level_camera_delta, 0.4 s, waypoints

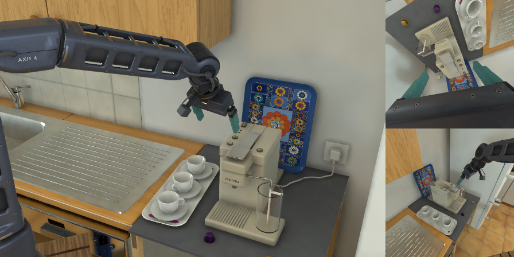R 63 533 1055, 24 89 39, -81 -4 58, 106. Camera 921, 0 46 89, 100 1 0

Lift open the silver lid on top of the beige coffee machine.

R542563512510481488500
